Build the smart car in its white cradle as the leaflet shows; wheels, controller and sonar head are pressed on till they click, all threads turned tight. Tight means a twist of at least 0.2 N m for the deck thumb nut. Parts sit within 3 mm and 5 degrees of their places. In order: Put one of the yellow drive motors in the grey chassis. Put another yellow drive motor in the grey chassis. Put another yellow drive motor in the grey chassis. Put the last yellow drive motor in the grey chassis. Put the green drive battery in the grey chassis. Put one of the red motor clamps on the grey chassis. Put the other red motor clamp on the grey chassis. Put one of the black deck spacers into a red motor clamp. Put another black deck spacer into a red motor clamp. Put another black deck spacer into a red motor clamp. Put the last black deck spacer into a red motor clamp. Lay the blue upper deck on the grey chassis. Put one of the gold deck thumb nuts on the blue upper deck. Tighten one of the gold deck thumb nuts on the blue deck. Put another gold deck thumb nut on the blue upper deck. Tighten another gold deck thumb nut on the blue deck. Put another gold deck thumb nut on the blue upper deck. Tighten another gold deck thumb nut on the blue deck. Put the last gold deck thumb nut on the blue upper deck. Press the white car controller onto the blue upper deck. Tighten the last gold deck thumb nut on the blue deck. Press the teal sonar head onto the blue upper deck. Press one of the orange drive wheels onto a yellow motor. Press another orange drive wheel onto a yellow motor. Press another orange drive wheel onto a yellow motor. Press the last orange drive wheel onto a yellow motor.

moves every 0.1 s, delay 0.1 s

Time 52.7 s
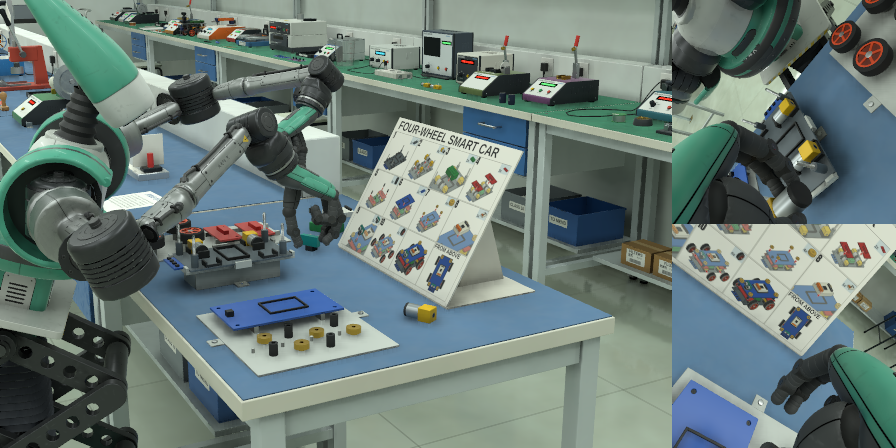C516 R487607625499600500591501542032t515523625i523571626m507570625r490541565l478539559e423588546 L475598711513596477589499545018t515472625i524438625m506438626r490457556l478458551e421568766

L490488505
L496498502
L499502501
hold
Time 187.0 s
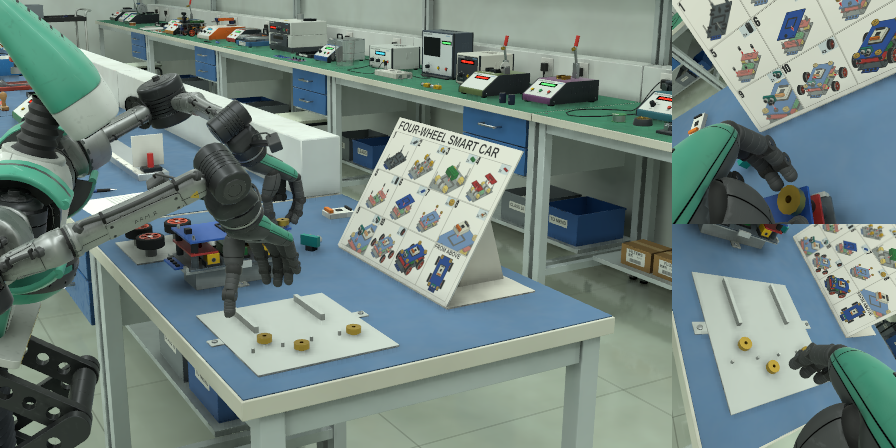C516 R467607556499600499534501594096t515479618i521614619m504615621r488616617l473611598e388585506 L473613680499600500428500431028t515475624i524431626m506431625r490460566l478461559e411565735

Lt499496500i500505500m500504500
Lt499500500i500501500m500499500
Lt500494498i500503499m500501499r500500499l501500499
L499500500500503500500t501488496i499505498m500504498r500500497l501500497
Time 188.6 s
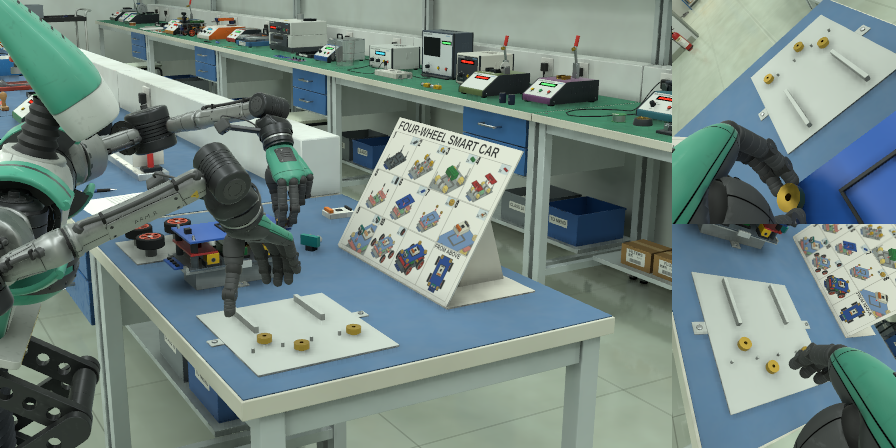C516 R467607556499600499534501594096t515479618i521614619m504615621r488616617l473611598e388585506 L473614681499600501470499595017t516469624i523436625m506437624r490459557l478459552e400582749

L500500499499565500500e544500463
L500500499500565500500t500486496m499506498r499498499
L499499499500555500500
L499499499501532500500e520495475
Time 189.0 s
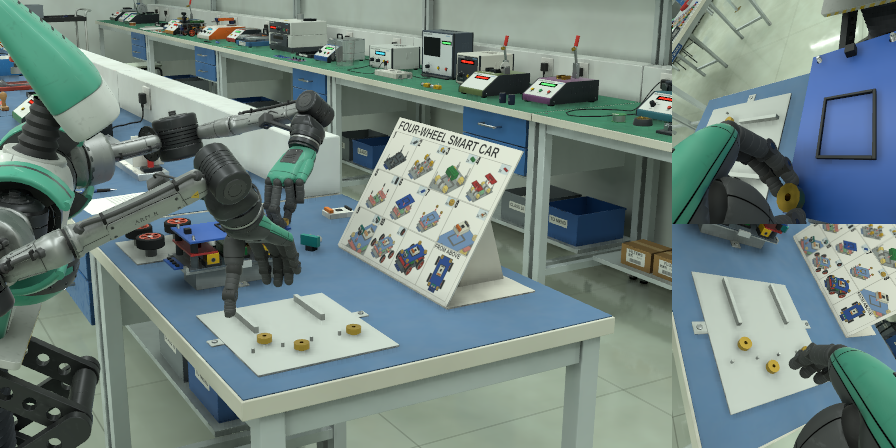C516 R467607556499600499534501594096t515479618i521614619m504615621r488616617l473611598e388586506 L473614681500600499555501584017t516469624i523436625m506437624r490457556l478459551e416584736

L499499500501512500500
Lt500487496m500503499
Lt500490497i500507498m501502499
Lt500492498i500505499
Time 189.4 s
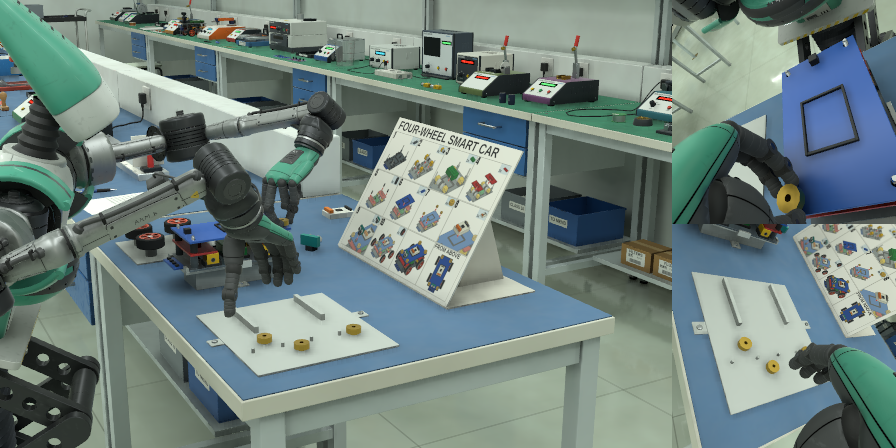C516 R467607556499600499534501594096t515479618i521614619m504615621r488616617l473611598e388586506 L473614680499600499569501572017t516469624i523437625m505438624r490457556l478459551e421583729

Lt500496499i500502499m500501499
L499499500500499500500t501500500i499500500m499501500
L500499500500480500500t500501500i499499500m499500500
L500500501501456500500t500501500i499498500m500499500
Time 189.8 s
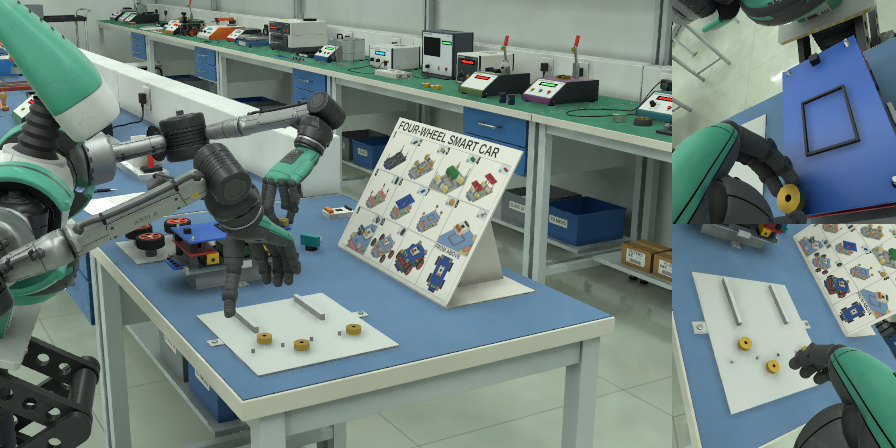C516 R467607556499600499534501594096t515479618i521614619m504615621r488616617l473611598e388586506 L473614680499600500568501574019t516471624i523436625m506437624r490457556l478459551e421583729

L499500502501440500500t500501500i500497500m500497500e460500543
L499499501500436500500t500503500i500497500m500496500
L499499500500435499500
L499500500500435499500r500501502l500501501e457491528
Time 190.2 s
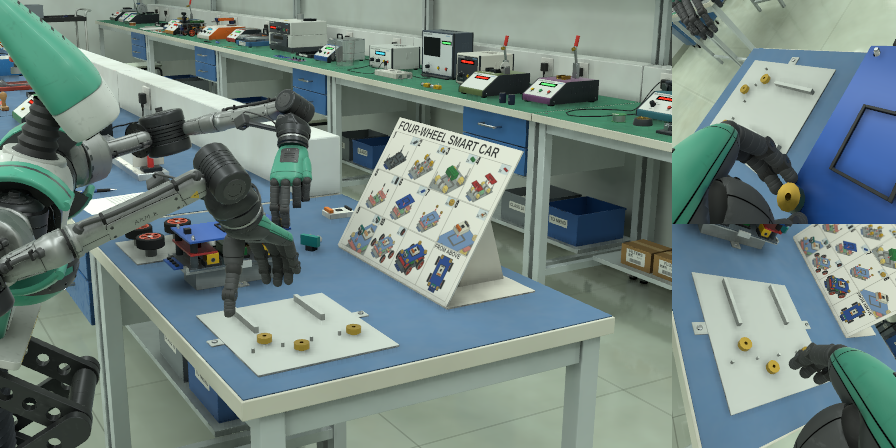C516 R467607557499600499534501594096t515479618i521614619m504615621r488616617l473611598e388586506 L473614681499600501494499600025t516473624i523432625m505433624r490457556l478459551e408583743

L499499500500438499500t500501500r500502506l501502505
L499499499499442499500t500501500m501499501r500501504l500501504
L499500499499444499500i501499500r501503504l500501503
L500499499500444499500r500502504l500500502e498483498
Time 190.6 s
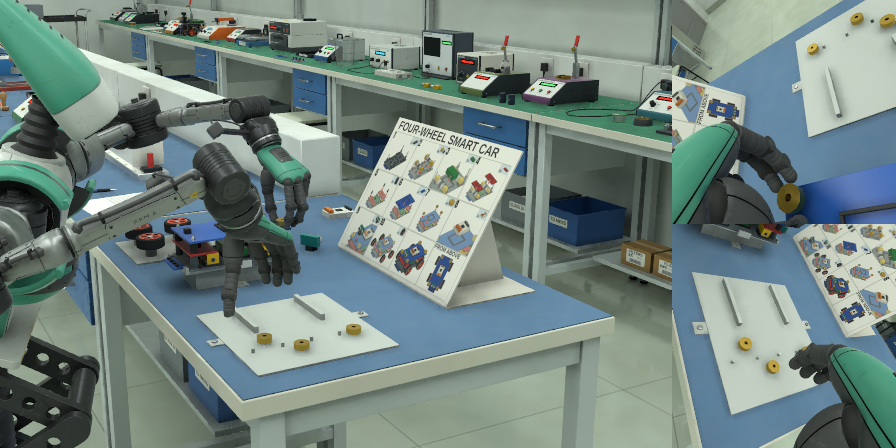C516 R467607556499600499534501594096t515479618i521614619m504615621r488616617l473611598e388585506 L473614681499600500422499563028t515475624i523432625m506432625r490459560l478460555e395579752

L500499499501443500500m500499500
L500499499501440500500r500500502l501500502
L500500499501437500500r500499502e532478474
L500499500501436500500l500500502
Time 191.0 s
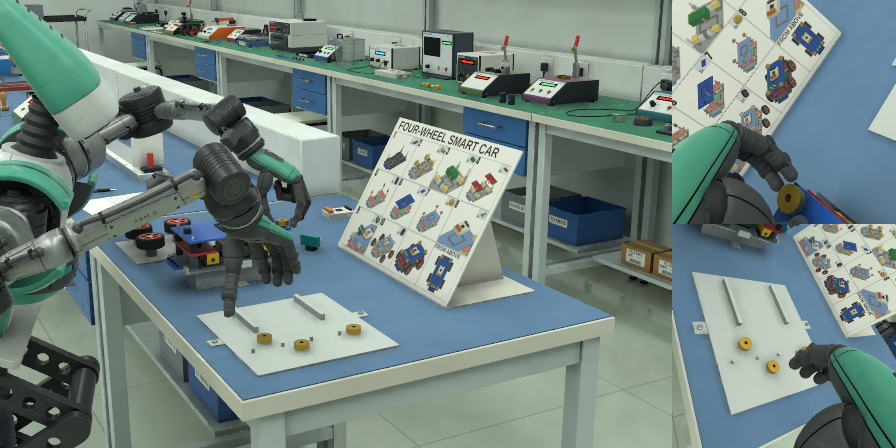C516 R467607556499600499534501594096t515479618i521614619m504615621r488616617l473611598e388585506 L473614680498600499401498488029t515475624i524431625m506431625r490461564l478461557e398573749

L500499500502443500500l500500502
L500499500502465500500r500500501
L499500500501486500500
hold
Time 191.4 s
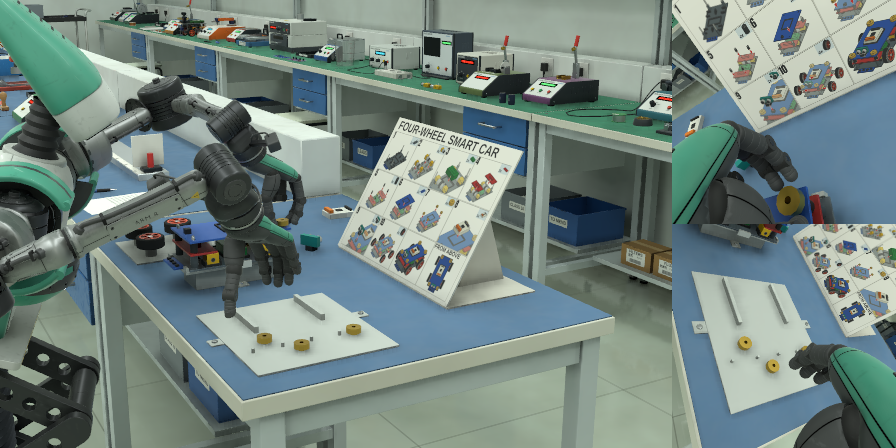C516 R467608556499600499534501594096t515479618i521614619m504615621r488616617l473611598e388585506 L473614680499600500427499431029t515475624i524431625m506431625r490460566l478461559e410566736

L499499500
Le500495497
hold
Lt500497500i500504500m500504500
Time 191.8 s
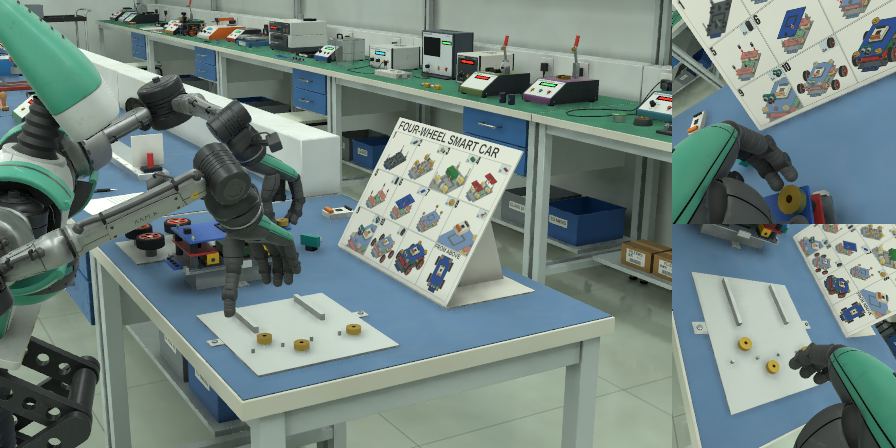C516 R467607556499600499534501594096t515479618i521614619m504615621r488616617l473611598e388585506 L473613680499600500428499431029t515475624i524431625m506431625r490460566l478461559e411566736

L500500500t500496500i500505500m500505500
L500500499500501500500t500496500i500506500m500505500
Lt499496500i500504500m500504500
Lt500498500i500501500m500501500
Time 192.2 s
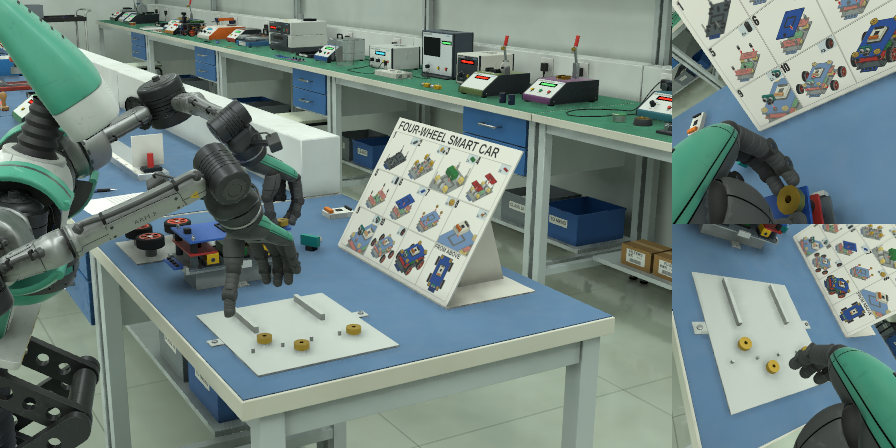C516 R467607556499600499534501594096t515479618i521614619m504615621r488616617l473611598e388585506 L473614680499600500428499431021t515472624i524436626m506435625r490460566l478461559e411565735

Lt501493498i499504498m500503498r500499498l501500499
L500500500500507500500t502486496i498507498m500506497r500500497l501500497
L500500501500529500500t502485495i499508497m500507497r500500497
L500500501500550500500t502484495i499509497m500508497r500500497l501500497
L500500501499561500500r500500497e463521536
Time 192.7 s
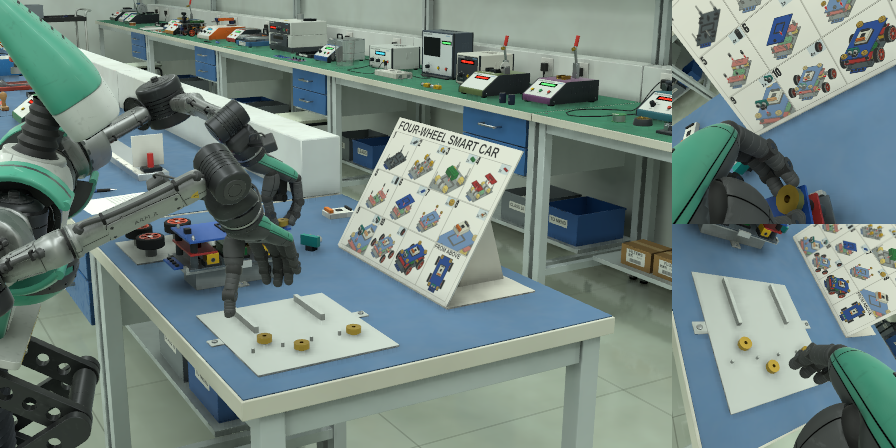C516 R467607556499600500534501594096t515479618i521614619m504615621r488616617l473611598e388585506 L473614680499600500418499443017t515469624i523437625m506437624r490460563l479461557e408567739

L500499501499563500500r500500497l500500498
L500499500499561500500t500485495m499506498r500500497l500500498
L500499500499558499500e484516512
L500499500499556499500m500506498r500499497l500499498
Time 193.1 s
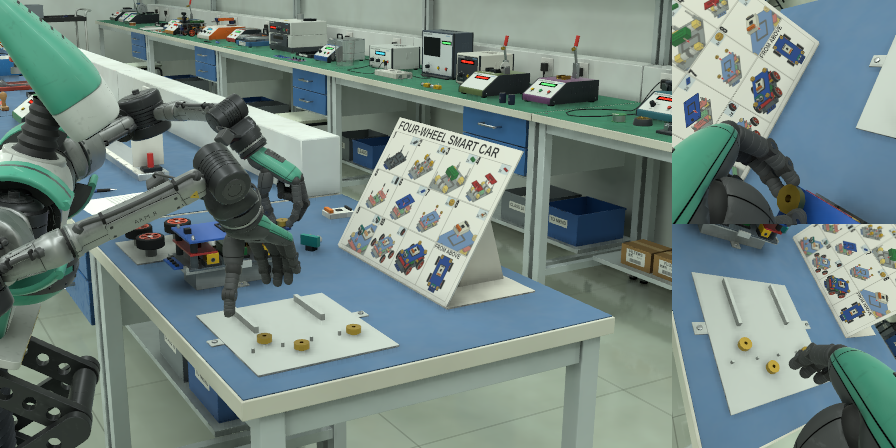C516 R467607556499600499534501594096t515479618i521614619m504615621r488616617l473611598e388585506 L473614680498600501401498513016t516469624i524437625m506438624r490460560l479460555e396575750

L501499500499556500500
L501499500499558500500e522520491
L501499500499561500500r500499499l500499499
L501499500499563500500
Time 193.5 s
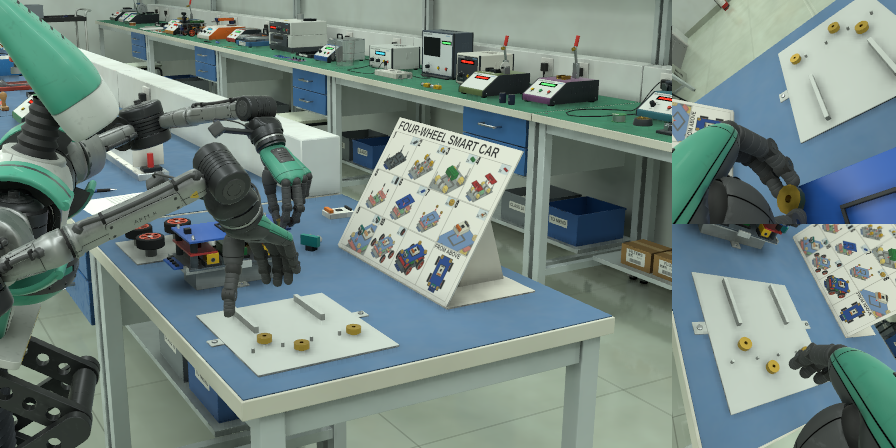C516 R467607556499600499534501594096t515479618i521614619m504615621r488616617l473611598e388585506 L473614681499600501447498585016t516469624i524437625m506438625r490459557l479459552e398581750

L500499500499565500500e544505467
L500499499499565501500t499485496r499499499l500499499e544497460
L500499499500565501500
L500499499500549501500
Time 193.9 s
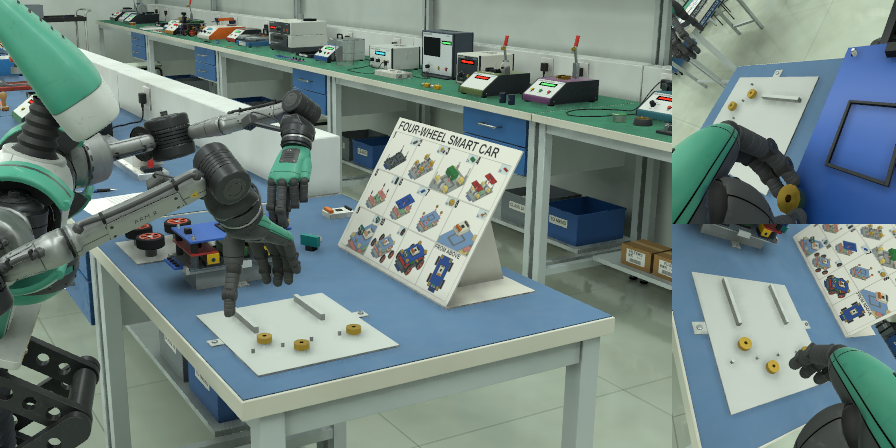C516 R467607556499600499534501594096t515479618i521614619m504615621r488616617l473611598e388585506 L473614680500600500531500595016t516469624i524437625m506438625r490458556l478458551e413584739

L500499499500525501500
L500499499501507500500
hold
hold
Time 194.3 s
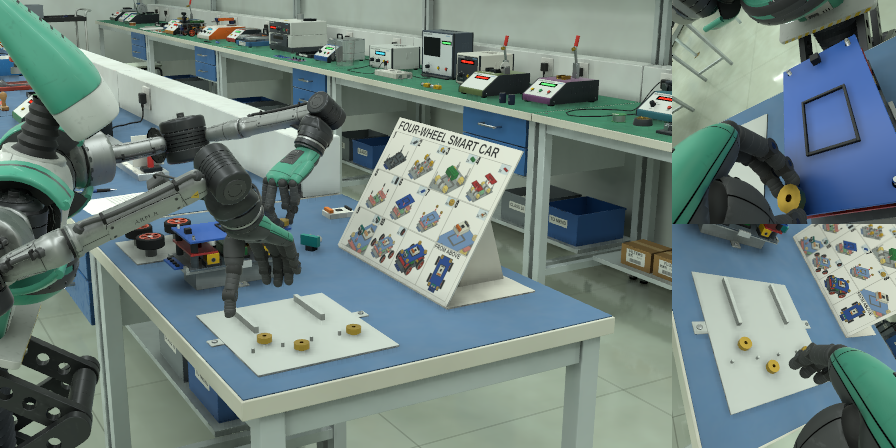C516 R467607556499600499534501594096t515479618i521614619m504615621r488616617l473611598e388585506 L473614680500600499569501573016t516469624i524437625m506438625r490458556l478458551e421584729

Lt499489497i499506499m500504499r500499500
L499499500500497500500t500497499i500502499m500501499r500499500e498496503
L499499500500476500500t500501500i500499500m500499500r500501500e486498519
L499499500501453500500t500501500i500499500m500499500r500501500
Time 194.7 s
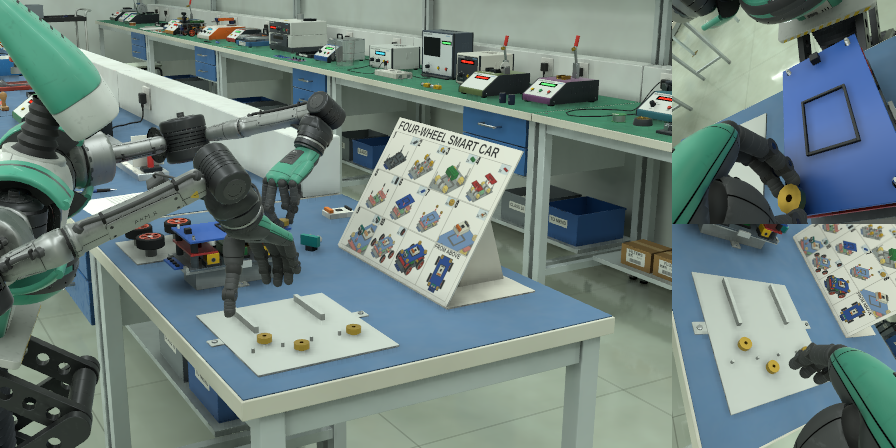C516 R467607556499600499534501594096t515479618i521614619m504615621r488616617l473611598e388585506 L473614680500600500568500573017t517470624i524437625m506438625r490457556l478458551e421583729

L499499501500439500500t500501500i500498500m500498500e459501543
L499499501500436500500t500501500i500497500m500497500
L499499500500435500500t500503500i500496500m500496500
L499500500500436500500m500496500r500500501l500500501e459489526
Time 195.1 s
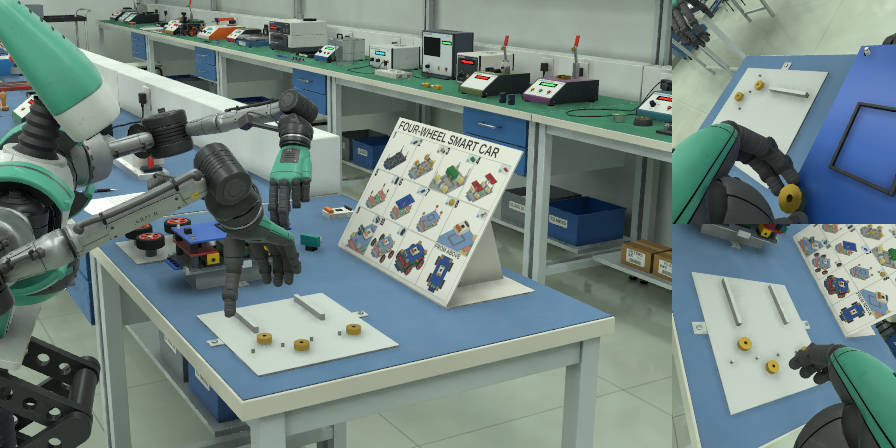C516 R467607556499600499534501594096t515479618i521614619m504615621r488616617l473611598e388586506 L473614681500600501501499600022t516472624i524434625m506436625r490458556l478458551e408583744

L499499500500438499500r500500503l500502503
L498499500500442499500t499501500r500501503l501502505
L499500499500444499500t499501500i499500500m500499500r500501507l500501503
L500500499500444499500r500501505l501502503
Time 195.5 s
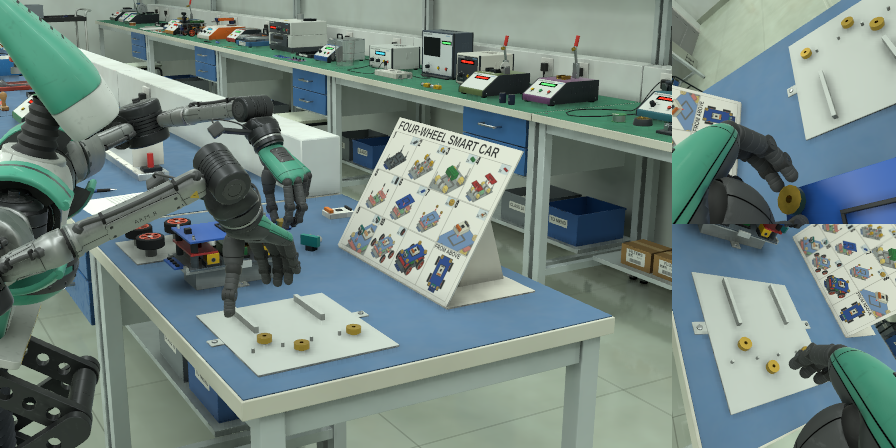C516 R467607556499600499534501594096t515479618i521614619m504615621r488616617l473611598e388585506 L473614681499600501426498567028t516475624i524431625m507432625r490459559l478460554e395579752

L500499499500442500500r500500504l501501503
L500499499501439500500r500500502l501501503e526478480
L500499499501437500500r500500502
L500499499502436500500l500500502e539475462
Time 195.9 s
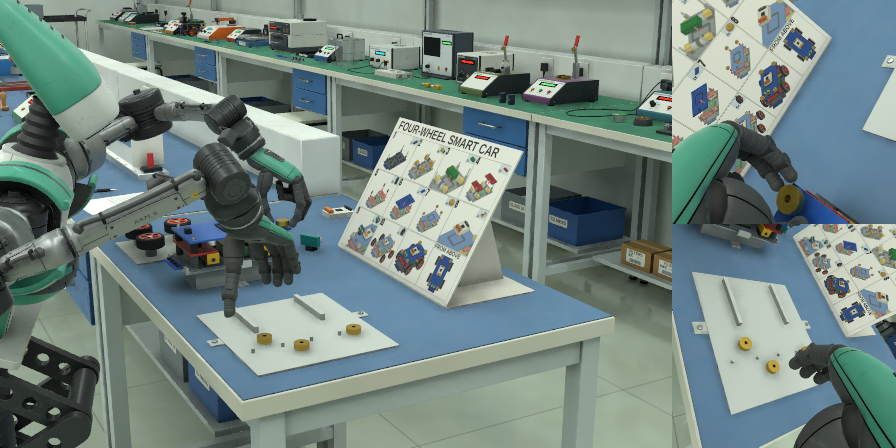C516 R467607556499600499534501594096t515479618i521614619m504615621r488616617l473611598e388585506 L473614680498600499400498494029t515475624i523431625m507431625r490460564l479461558e399573748

L500500500502447500500
L500499500502470500500
L500499501501489500500
L499499501
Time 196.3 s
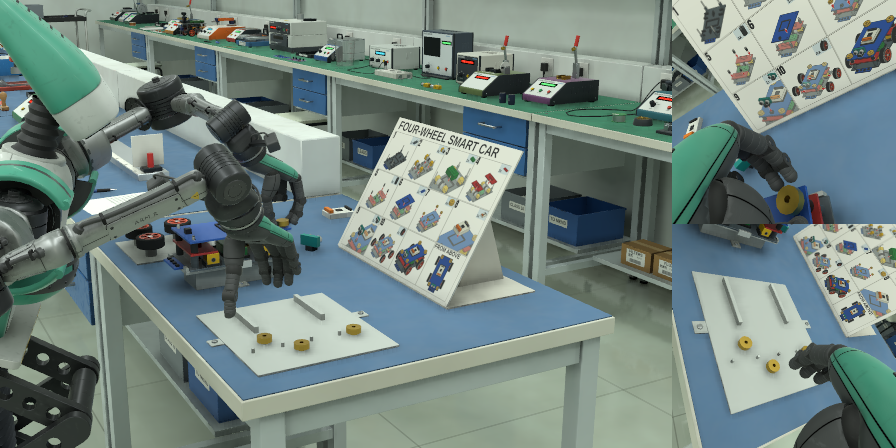C516 R467608556499600499534501594096t515479618i521614619m504615621r488616617l473611598e388585506 L473614680499600500427499432029t515475624i523431625m507431625r490460566l479461560e411566736

hold
Lt500498500i500501500m500502500
L500500500500501500500t500495500i500504500m500504500
L500501501i500504500m500504500
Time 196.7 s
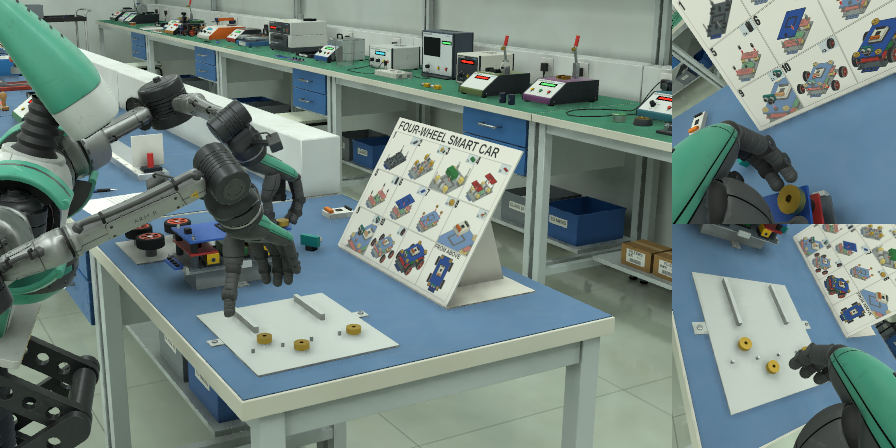C516 R467607556499600499534501594096t515479618i521614619m504615621r488616617l473611598e388585506 L473613680499600500428499431028t515475624i523432625m507431625r490460566l479461560e411566735

L499501502500501500500t500495500i500504500m500504500
L499500501t500498500i500501500m500501500
Lt500493498i500503499m500502499r500500499l500500499
L500500500500503500500t501487496i499506498m499505498r500500497l501500497
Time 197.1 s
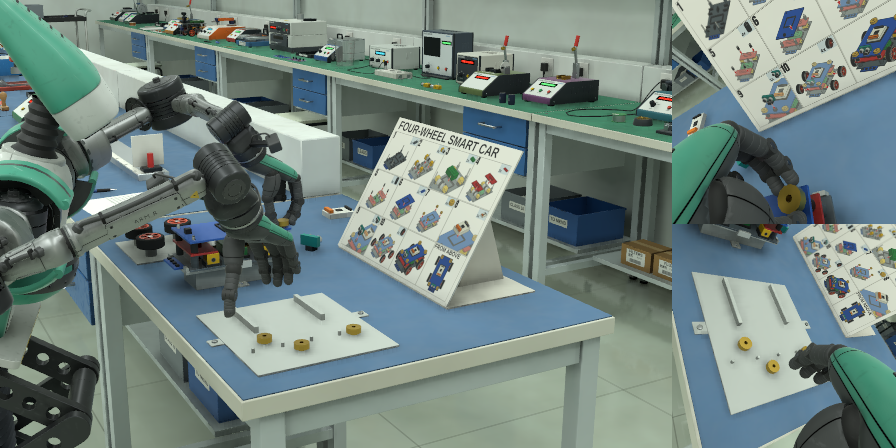C516 R467607556499600499534501594096t515479618i521614619m504615621r488616617l473611598e388585506 L473614680499600500427499431020t516471625i524435625m506436625r490460566l479461560e411566736

L500500500500522500500t501484495i499507498m499506498
L500499501500545500500i499507498r500500497l501499497e471511529
L500499501499559500500t501485495i499508498m500506498r500500497
L500500501499563500500l500500498
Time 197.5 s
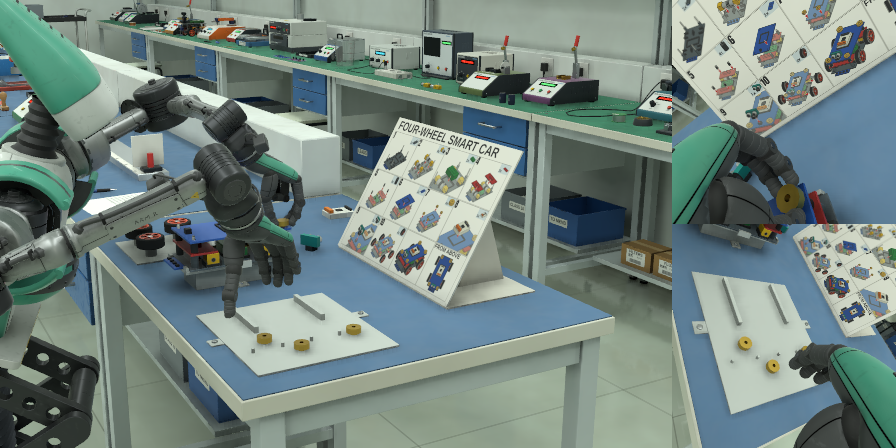C516 R467608556499600500534501594096t515479618i521614619m504615621r488616617l473611598e388585506 L473614680498600501411499455016t516468624i524436625m505438624r490460563l479461556e406568741

L500499501499561500500i499509498r500500497l500500498e470521524
L500499501499559500500
L501499500499557500500r500499497l500499498
L501499500499556500500
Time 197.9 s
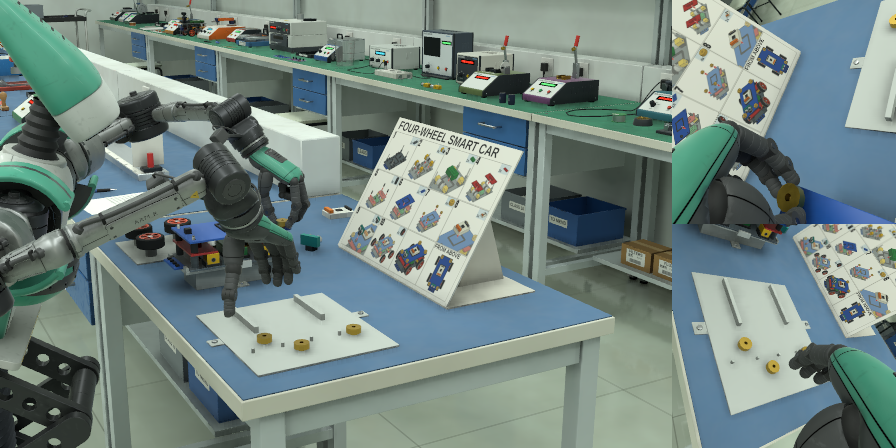C516 R467607556499600499534501594096t515479618i521614619m504615621r488616617l473611598e388586506 L473614681498600501407498536016t516468624i524436625m505438624r490460559l479460554e395576751

L501499500499557500500
L501499500498560500500t499485495r500499498l500499498
L501499500498563500500
L500499499499564501500
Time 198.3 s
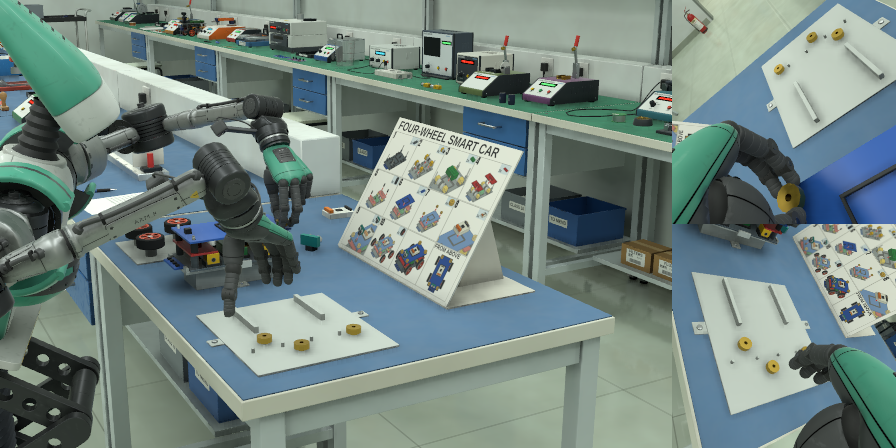C516 R467607556499600499534501594096t515479618i521614619m504615621r488616617l473611598e388586506 L473614681500600501460499592016t516468624i524437625m505438624r490459557l478459552e400582750

L500499499500565501500r499498499e544501462
L500499499500565501500
L500499499499556501500e535494459
L499499499500533501500
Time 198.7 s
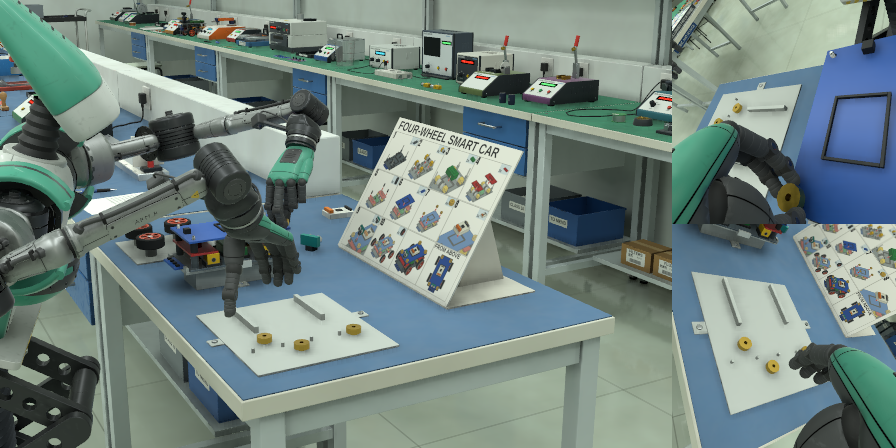C516 R467607556499600499534501594096t515479618i521614619m504615621r488616617l473611598e388585506 L473614681501600500545499589015t516468624i524436625m506438625r490457555l478458551e416584736

L499499499
hold
hold
hold
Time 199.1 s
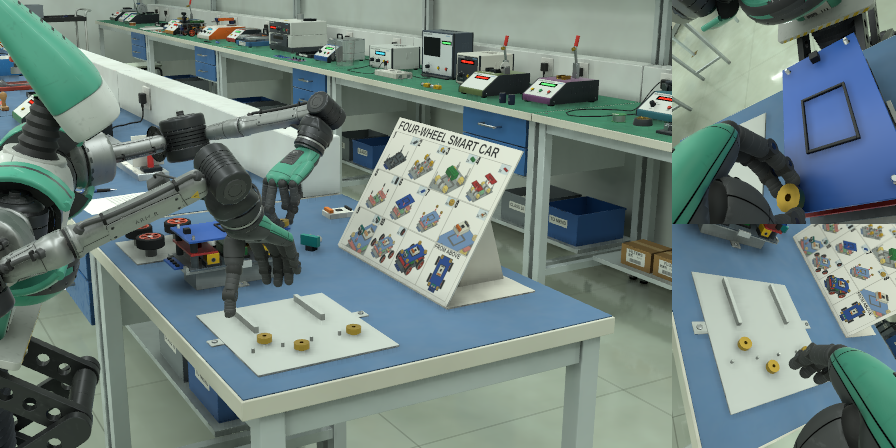C516 R467607556499600499534501594096t515479618i521614619m504615621r488616617l473611598e388586506 L473614680500600500569500573015t516468624i524437625m505438624r490457555l478458551e421583729

hold
hold
L499498500
hold
Lt499486496i498509497
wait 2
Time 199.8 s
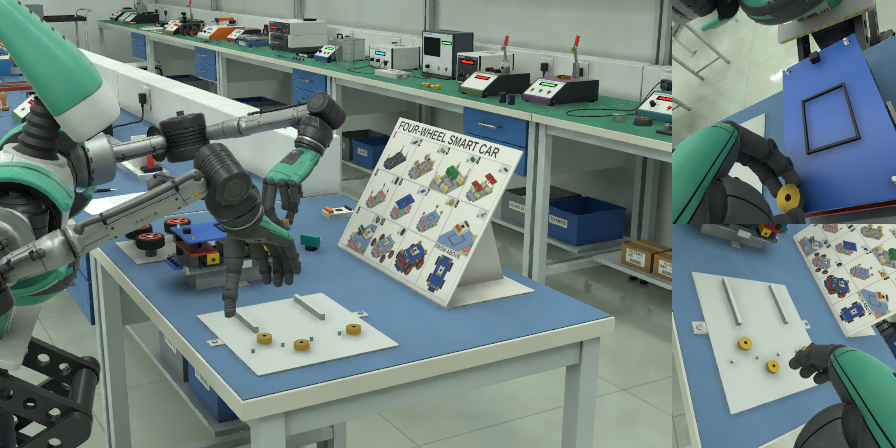C516 R467607556499600499534501594096t515479618i521614619m504615621r488616617l473611598e388586506 L473614680500600500569500573016t515468624i524437625m505438624r490457555l478458551e421583729

L499498500500501500500t500488496i498507497m501505498
L499498500500497500500t500495498i499503499m500502499
L499498500500476500500t501500500i500499500m500499500
L499498500500452500500t500501500e470501535
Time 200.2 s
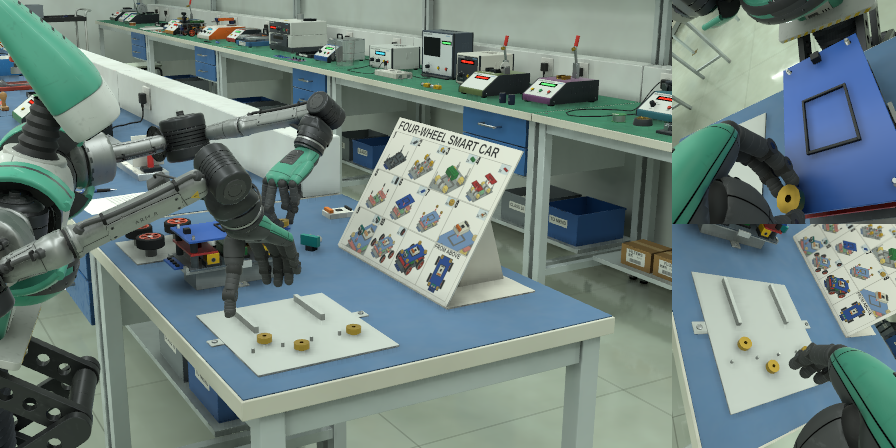C516 R467607556499600499534501594096t515479618i521614619m504615621r488616617l473611598e388586506 L473614680500600500566500575017t515469624i524436625m506437625r490457555l478458551e421583729

L499498501500439500500t500501500i500498500m500498500
L498499501500436500500t501501500i500498500m500498500
L499500501500435499500t501503500i500496500m500496500e455494534
L500500500500435499500
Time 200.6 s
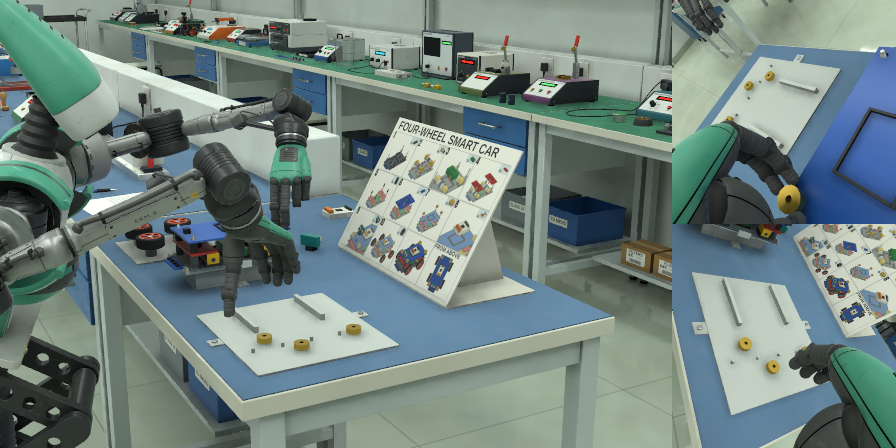C516 R467607556499600499534501594096t515479618i521614619m504615621r488616617l473611598e388585506 L473614681499600501490499600022t515471624i524434625m506434625r490457555l478458551e408583744

L499500500500439499500t500503500m500498500r500501502l500501501
L499500499499442499500m500499500r500502504l500501504
L499500499500444499500r501503505l501502506e489484503
L499499499500444500500t500501500r500501506
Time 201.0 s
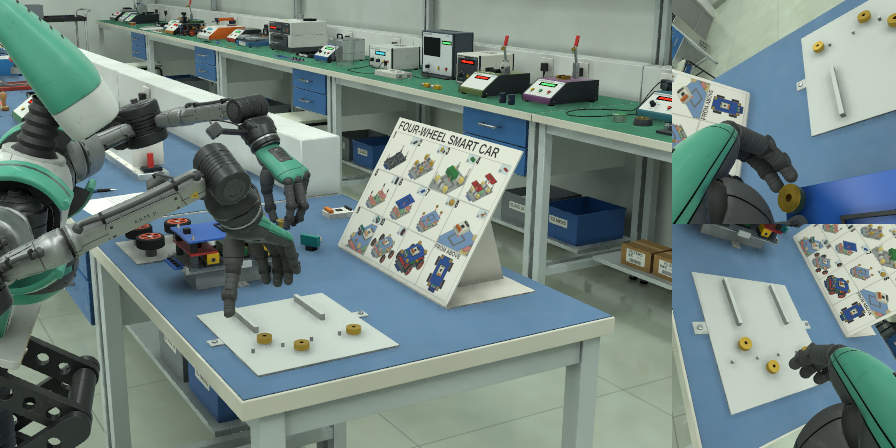C516 R467607556499600499534501594096t515479618i521614619m504615621r488616617l473611598e388585506 L473614681499600501420499560028t515475624i524431625m506432625r490458559l478460553e395579752

L500499499500443500500l500500502
L500500499500440500500r500499503l500500502
L501500500501437500500r500500502e535478470
L500499500501435500500r500500502l501501502
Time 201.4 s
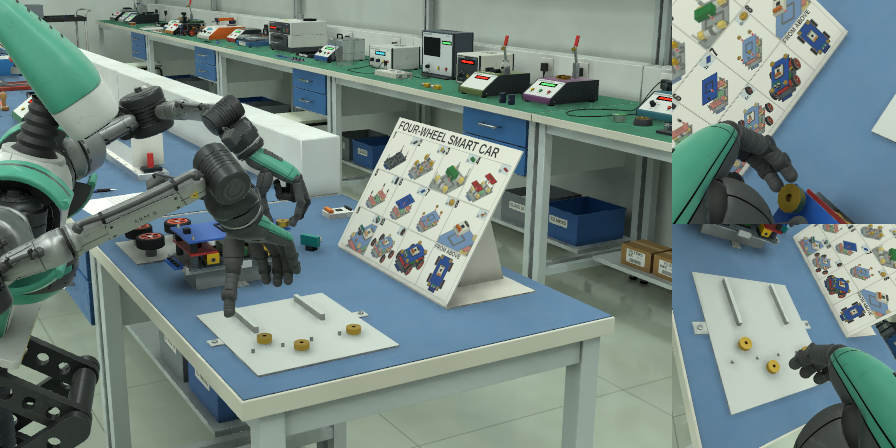C516 R467607556499600499534501594096t515479618i521614619m504615621r488616617l473611598e388585506 L472613680499600499401499484029t515475624i524431625m506431625r490459564l478461558e398573748

L500499500502446500500l501500501e534480464
L499500499502469500500r500501501l501500501
Ll500500501
hold
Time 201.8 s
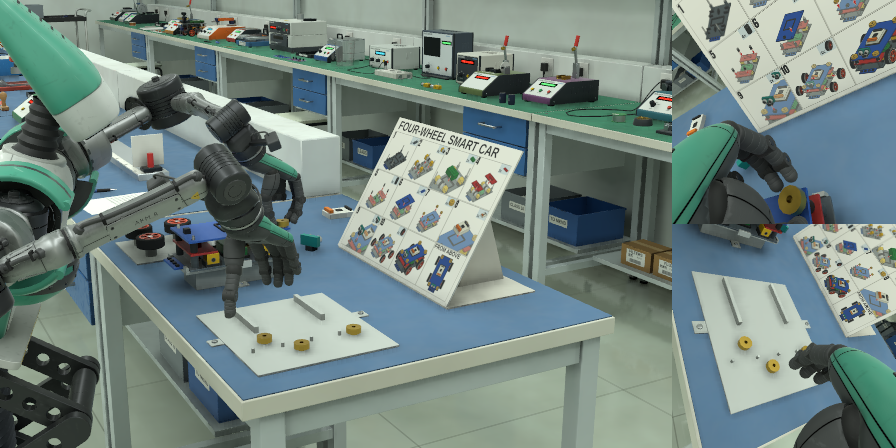C516 R467608556499600499534501594096t515479618i521614619m504615621r488616617l473611598e388585506 L473613680500600500428500431029t515475624i524431625m506431625r490460566l479461559e410565736

hold
hold
hold
L500500500
